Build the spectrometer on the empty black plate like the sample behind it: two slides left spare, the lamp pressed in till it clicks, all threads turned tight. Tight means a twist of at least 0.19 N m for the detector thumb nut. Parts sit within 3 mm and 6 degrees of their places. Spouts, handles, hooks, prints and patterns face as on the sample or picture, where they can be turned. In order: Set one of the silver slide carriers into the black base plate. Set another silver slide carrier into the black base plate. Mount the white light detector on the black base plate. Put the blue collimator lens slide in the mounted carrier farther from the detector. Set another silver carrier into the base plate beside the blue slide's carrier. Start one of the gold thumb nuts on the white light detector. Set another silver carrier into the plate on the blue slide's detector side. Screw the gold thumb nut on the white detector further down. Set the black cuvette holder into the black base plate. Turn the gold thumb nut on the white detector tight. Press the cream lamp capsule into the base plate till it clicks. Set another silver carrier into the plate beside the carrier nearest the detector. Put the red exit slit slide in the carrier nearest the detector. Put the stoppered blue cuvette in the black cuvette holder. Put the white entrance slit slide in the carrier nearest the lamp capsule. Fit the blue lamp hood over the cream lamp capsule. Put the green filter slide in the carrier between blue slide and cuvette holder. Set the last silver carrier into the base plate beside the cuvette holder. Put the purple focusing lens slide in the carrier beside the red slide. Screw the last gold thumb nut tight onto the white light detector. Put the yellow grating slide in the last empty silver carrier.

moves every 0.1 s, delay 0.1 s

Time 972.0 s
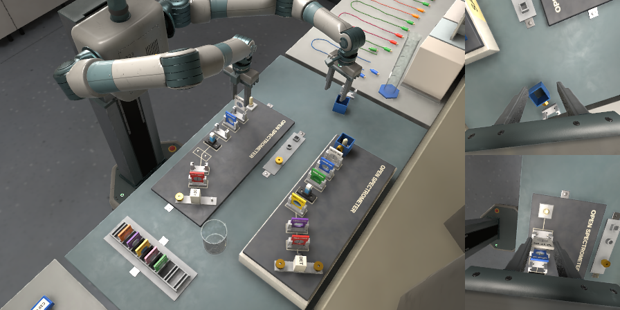C555 R500786510500600500579500438050e457682445 L596787522499600500433499575069e544728589

L527517510501476499500
L520524508500476499500
L512523505500479499500
L506516504500483499500
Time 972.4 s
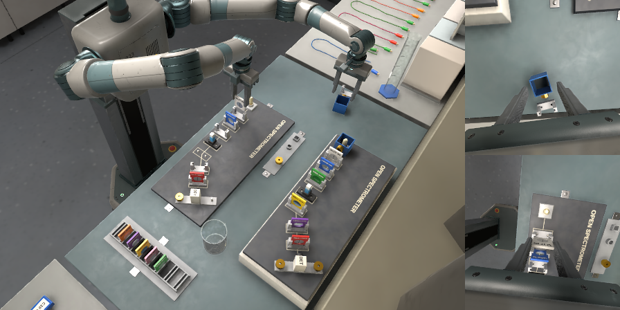C555 R500786510500600500579500438050e457683445 L606794525499600500415499552069e545730585

L502508502500489499500
hold
hold
hold
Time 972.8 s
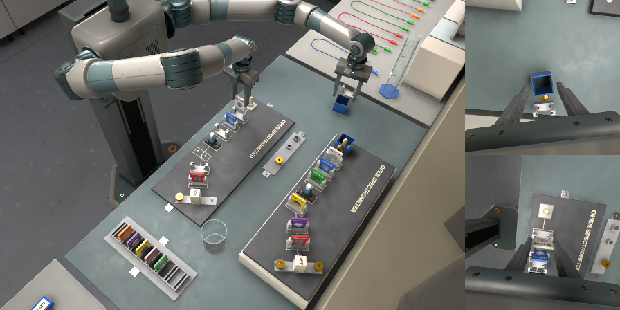C555 R500786510500600500579500438050e457682445 L607798526500600500409500541069e544732584

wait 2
L498498499
R497499499 L497498498
L496497498
hold
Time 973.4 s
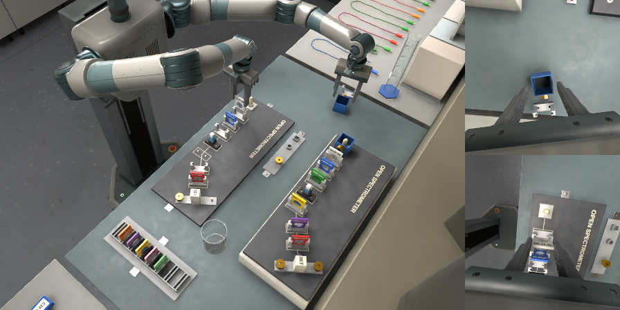C555 R500786510500600500579500438050e457682445 L607797526500600500409500541069e544732584

R498499499 L497498499
hold
hold
R498502500 L498503500
R498504500500499500500 L498508500
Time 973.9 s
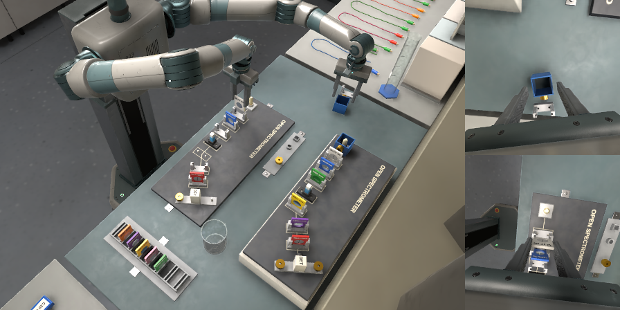C555 R500786509500600500579500438050e457682445 L607797526500600500409500541069e544732584

R498505500 L498515500
R499505500 L498519499
R499504500 L498520499500500499500
R498504500 L498518499
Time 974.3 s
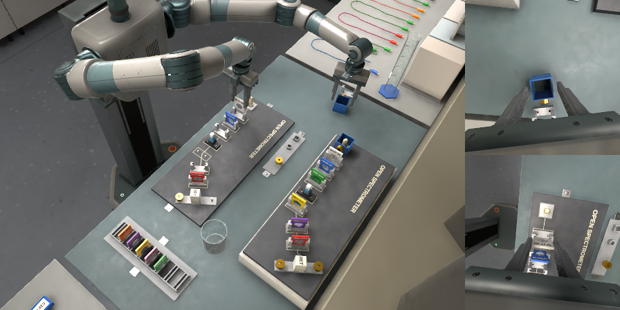C555 R500788509500600500579501439050e458683445 L607803525500600500409500541069e544735584

R498504500500500499500 L498513500
R498504500 L499507500
L499503500
hold
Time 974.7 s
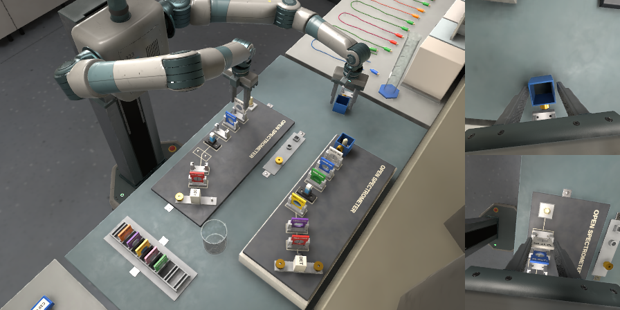C555 R500790509500600500579500439050e458684445 L607808525500600500409500541069e544737584

hold
hold
R498504500 L498498500500500500480
R498509500
R498514500
